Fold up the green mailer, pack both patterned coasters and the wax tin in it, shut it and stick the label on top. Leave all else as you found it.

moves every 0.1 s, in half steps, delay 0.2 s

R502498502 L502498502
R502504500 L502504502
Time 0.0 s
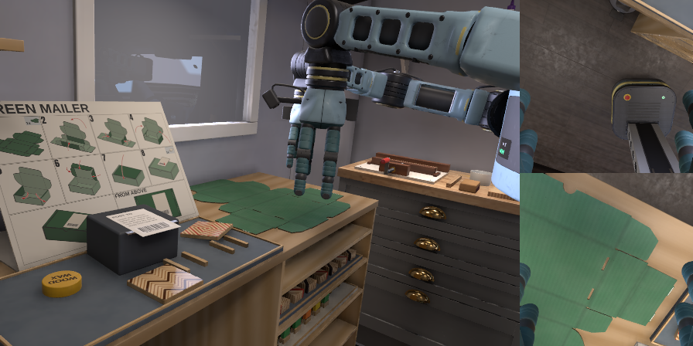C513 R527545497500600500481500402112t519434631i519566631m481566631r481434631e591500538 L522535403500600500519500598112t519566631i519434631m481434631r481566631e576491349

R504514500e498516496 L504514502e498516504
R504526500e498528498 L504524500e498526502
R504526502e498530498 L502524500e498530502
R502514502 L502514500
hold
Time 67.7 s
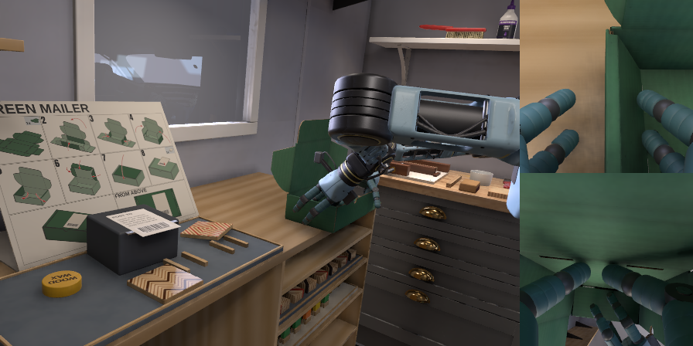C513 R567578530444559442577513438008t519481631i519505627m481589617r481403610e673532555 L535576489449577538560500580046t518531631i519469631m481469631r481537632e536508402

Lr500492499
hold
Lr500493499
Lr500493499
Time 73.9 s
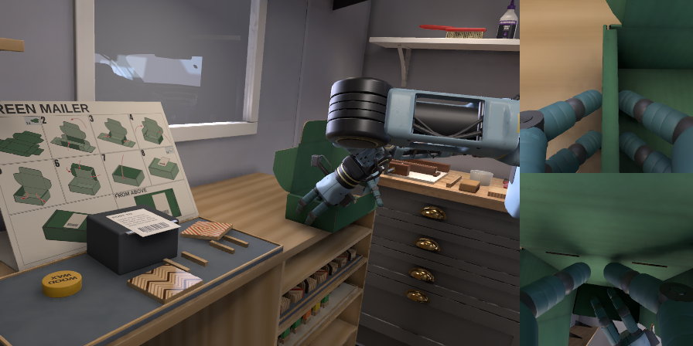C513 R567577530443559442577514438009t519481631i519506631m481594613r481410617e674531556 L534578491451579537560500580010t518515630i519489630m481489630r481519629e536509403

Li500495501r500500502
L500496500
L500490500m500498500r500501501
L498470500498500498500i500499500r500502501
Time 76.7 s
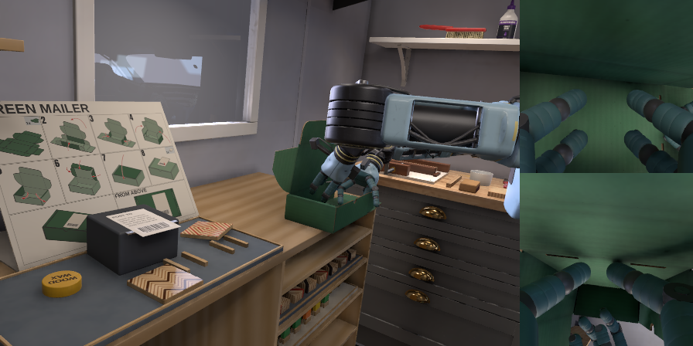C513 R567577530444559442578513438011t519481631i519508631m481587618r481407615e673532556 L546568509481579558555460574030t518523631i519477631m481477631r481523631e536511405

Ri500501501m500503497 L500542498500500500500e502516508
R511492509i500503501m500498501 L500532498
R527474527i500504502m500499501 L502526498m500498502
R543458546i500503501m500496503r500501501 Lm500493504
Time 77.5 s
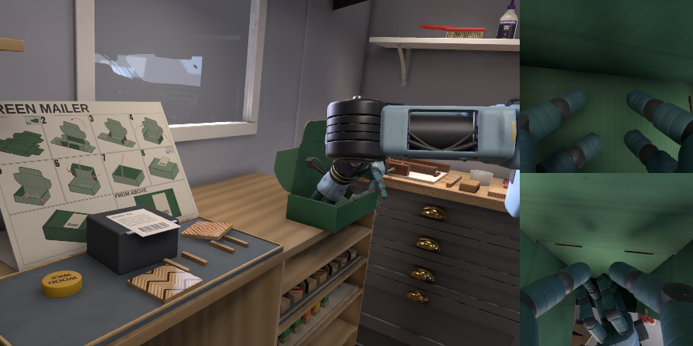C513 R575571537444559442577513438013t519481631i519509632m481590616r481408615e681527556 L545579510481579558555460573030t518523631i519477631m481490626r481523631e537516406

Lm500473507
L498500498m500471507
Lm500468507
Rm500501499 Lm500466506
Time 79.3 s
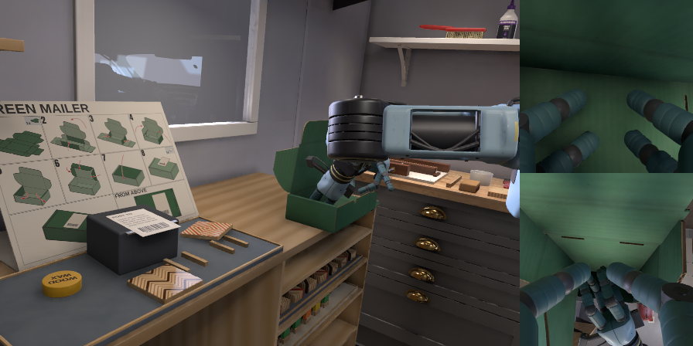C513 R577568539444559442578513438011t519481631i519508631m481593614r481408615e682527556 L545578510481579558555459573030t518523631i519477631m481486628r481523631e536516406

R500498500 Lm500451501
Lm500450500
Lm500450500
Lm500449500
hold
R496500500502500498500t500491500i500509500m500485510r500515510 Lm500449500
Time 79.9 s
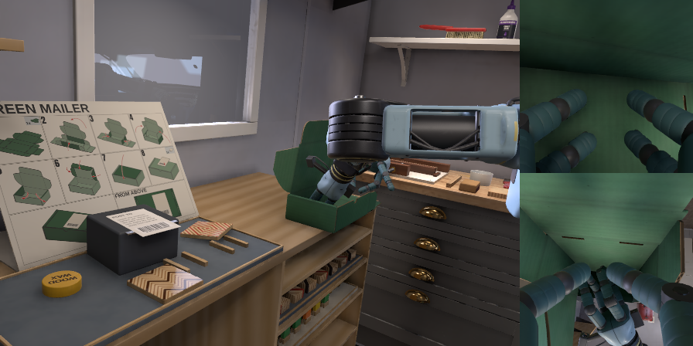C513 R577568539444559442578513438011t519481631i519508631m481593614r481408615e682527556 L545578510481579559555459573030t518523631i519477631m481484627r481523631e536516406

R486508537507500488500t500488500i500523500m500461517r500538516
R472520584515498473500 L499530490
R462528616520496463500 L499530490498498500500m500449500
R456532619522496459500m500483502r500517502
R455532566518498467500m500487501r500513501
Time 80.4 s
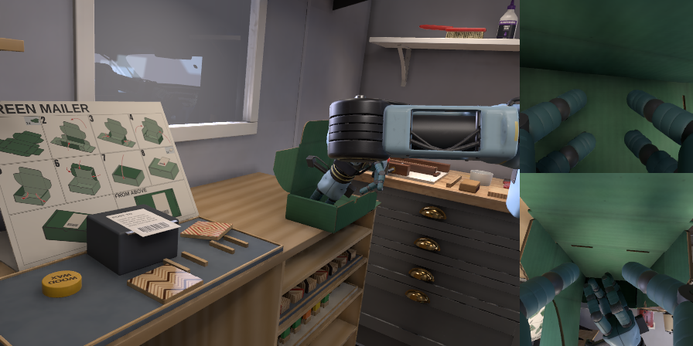C513 R575570548450566444579509439041t519470631i519527632m481562630r481439630e672526557 L545578510481579559555459573030t518523631i519477631m481484627r481523631e536516406

R458532502m500488500r500512500
R483524453509502489500m500488500r500511500
R516512431510502493500m500489500r500511500
R534500422516502493500m500488500r500511500
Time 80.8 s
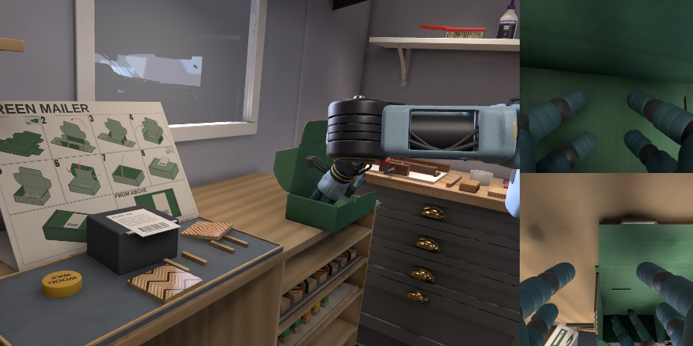C513 R569575559463578449581500441046t519469631i519531631m481548631r481453631e658525555 L545578510480579558555459573030t518523631i519477631m481484627r481523631e536516406

R527494414521500489500t500502500i500498500m500499500r500501500
R505488408535500480500t500509498i500487497m500491499r500509499
R485482407551500471500t500515496i500478494m500483497r500518497
R463484416565504478500t500514497i500478494m500481497r500521497
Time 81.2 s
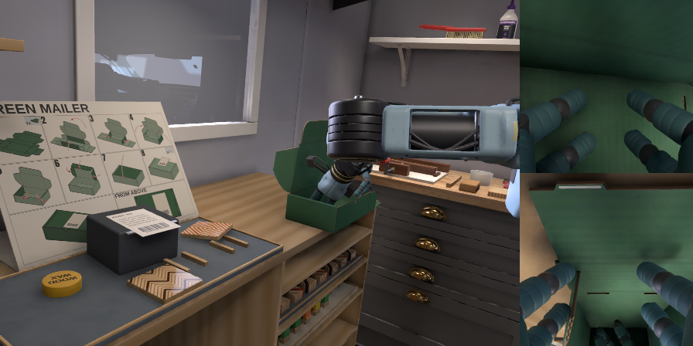C513 R572577547466583457580502440046t519469631i519531631m481536631r481462631e665524557 L545578510480579558555459573030t518523631i519477631m481484627r481523631e536516406

R448492429572506492500t500493501i500510501m500499500r500504500
R437504451573508516500
R432512470570508536500r500490502e443484481
R447510483552504535500t500495501r500492501
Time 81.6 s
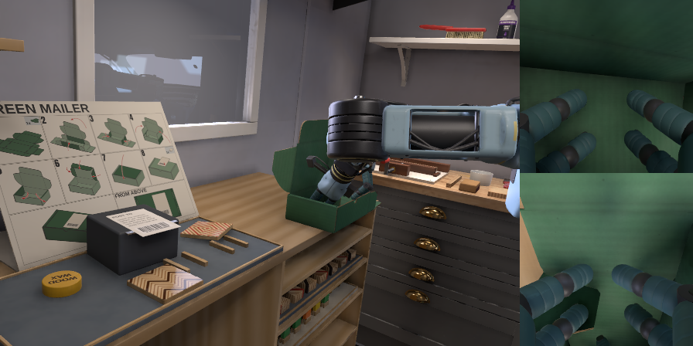C513 R567575532476597494579516441024t519478630i519517629m481524630r481476630e652517555 L545578510480579558555459573030t518523631i519477631m481484627r481523631e536516406

Ri500503501r500493501
R504496500492498492500r500493501
R534490508462496468500
R553488525440492465500r500496500
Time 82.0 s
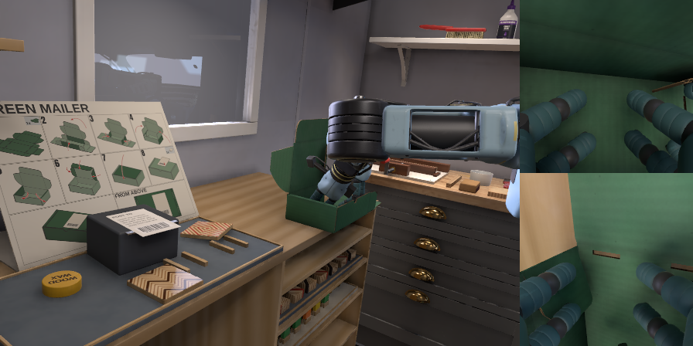C513 R559576530460589520572544447045t519469631i519531631m481530631r481470631e648516553 L545578510480579559555459573030t518523631i519477631m481484627r481523631e537516406

R560492543431490478500
R564498571430492496500
R565500593436494509500r500501500
R575498590449496515500r500503500
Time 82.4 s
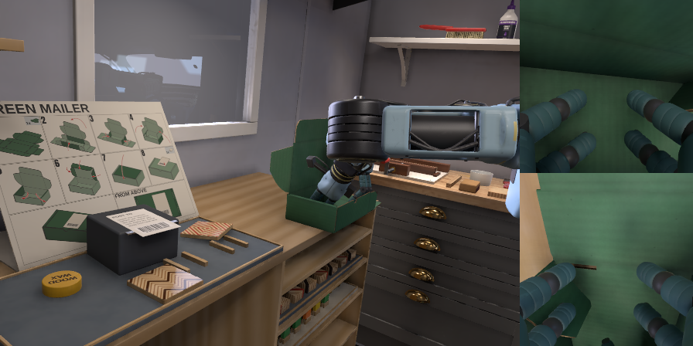C513 R568575534475596488580513441046t519469631i519531631m481531631r481465632e659518556 L545578510480579559555459573030t518523631i519477631m481484627r481523631e536516406

R586496571463498516500
R601496523478498509500r500503500
R615496474492500500500
R623494439
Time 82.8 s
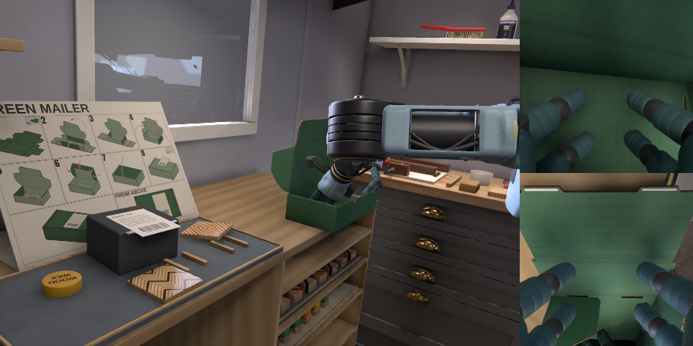C513 R580575547469587462580503441046t519469631i519531631m481531631r481467632e672521558 L545578510480579558555459573030t518523631i519477631m481484627r481523631e536516406

R624496423502500492500
R584504419502498494500
R532516420502498494500
R477520445
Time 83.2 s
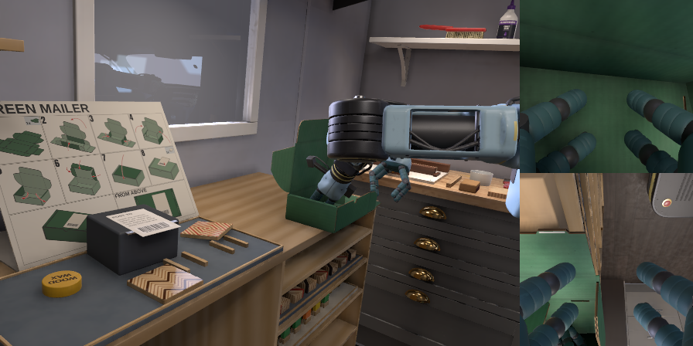C513 R601574541468586460580502440046t519469631i519531631m481531631r481468632e694518555 L545578510480579559555459573030t518523631i519477631m481484627r481523631e536516406

R443514479 L497530490498500498500
R422506504502500498500e423512518
R414496511504500496500
R412490495512500491500r500500499
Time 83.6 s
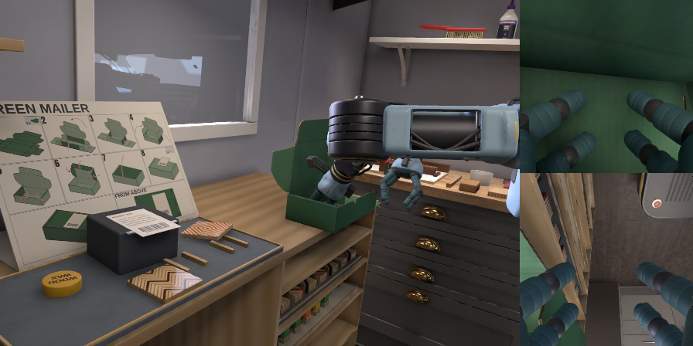C513 R600576531470587460581500441046t519469631i519531631m481531631r481469632e690519556 L545578510480579559555459573030t518523631i519477631m481484627r481523631e536516406

R413486475519500487500
R419484452527500483500
R432484434531500480500
R458488420533500478500r500498500
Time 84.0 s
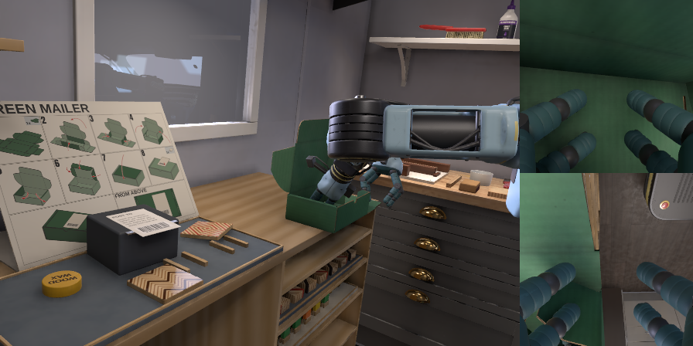C513 R588575531475590464581499441046t519469631i519531631m481531631r481470631e677520558 L545578510481579559555459573030t518523631i519477631m481484627r481523631e536516406

R483492413531500480500
R500496432521500487500r500499501 L500528492
R504498464
R503502522492500504500
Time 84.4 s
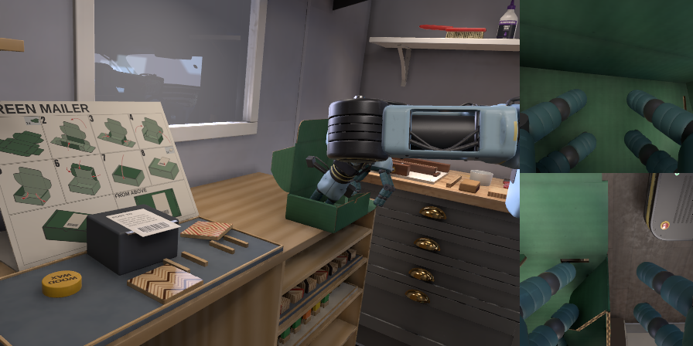C513 R579573518488598483581500441046t519469631i519531631m481531631r481468631e655517556 L545578510481579559554459573030t518523631i519477631m481484627r481523631e536516406

R508506572477500515500
R530508607467500524500
R560508619465500526500r500502500
R588514603470508532500
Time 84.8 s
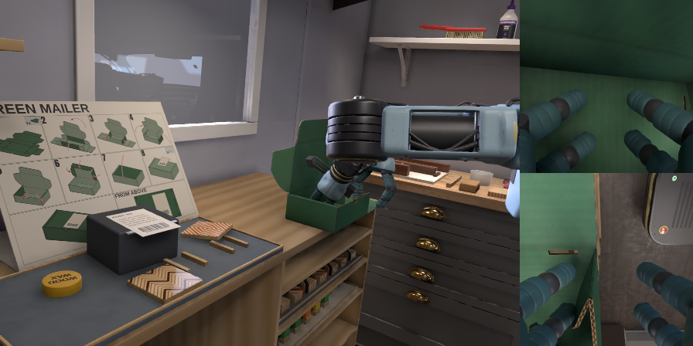C513 R580573520486597481581500441046t519469631i519531631m481531631r481467632e659518556 L545578510481579559554459573030t518523631i519477631m481484627r481523631e537516406

R604522581476518539500
R613532554482528545500
R616538536489536549500
R587530521494530536500
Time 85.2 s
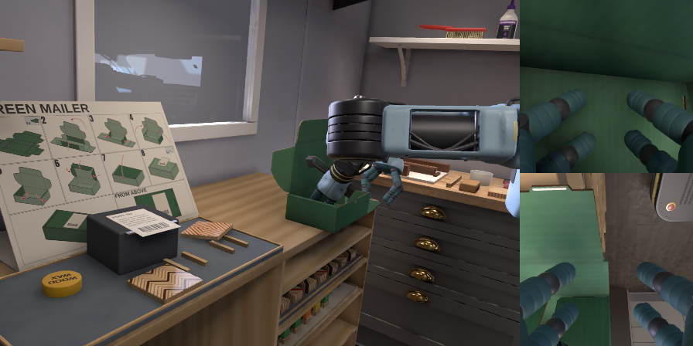C513 R593575538467587464578504437046t519469631i519531631m481531631r481469632e687520557 L545578510481579558555459573030t518523631i519477631m481484627r481523631e536516406

R547516510497518520500
hold
R498502500
hold
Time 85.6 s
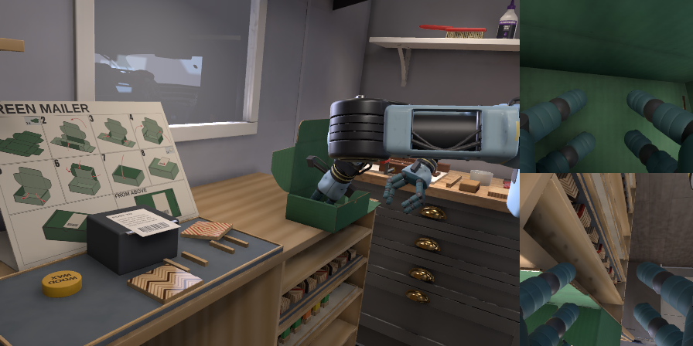C513 R609580543441574468563517425046t519469631i519531631m481531631r481469632e711513548 L545578510480579559555459573030t518523631i519477631m481484627r481523631e536516406

R498502498498502500500
R502534492484518501500
R503574488466540502500
R487582491462542500500
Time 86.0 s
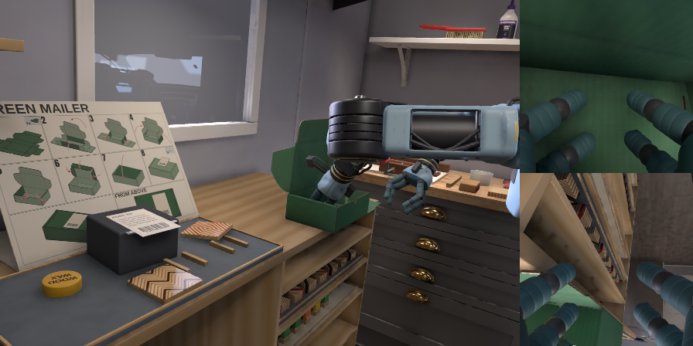C513 R609580543441574468563517424046t519469631i519531631m481531631r481469632e711513548 L545578510481579559555459573030t518523631i519477631m481484627r481523631e536516406

R466558498474530499500
R460504504492510498500
R468454504508494500500
R472418505524476499500
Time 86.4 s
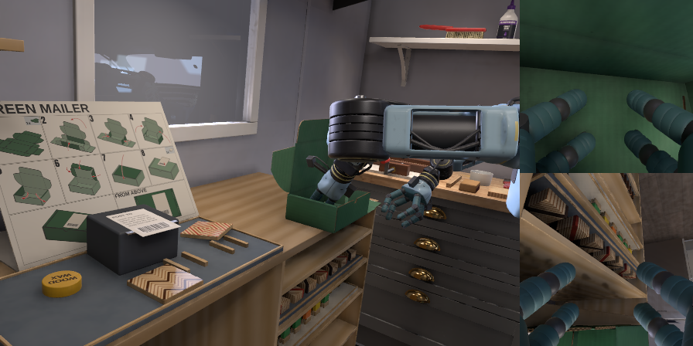C513 R606592542434567467545501411046t519469631i519531631m481531631r481469632e707518550 L545578510481579559555459573030t518523631i519477631m481484627r481523631e536516406

R468404504536460498500r500500499
R460406504546448498500
R454414500552442499500
R448426495558438499500r500499500e437498527
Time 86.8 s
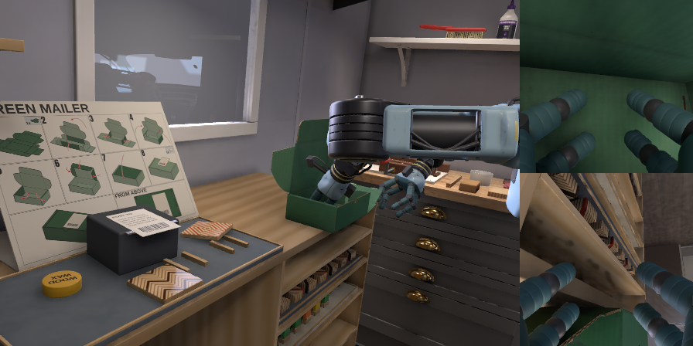C513 R602581543438571467555510417046t519469631i519531631m481531631r481469631e706516550 L545578510481579559555459573030t518523631i519477631m481484627r481523631e536516406

R443438489560434499500
R441446485562432499500
R441452481562432499500r500498500
R439462475562432499500
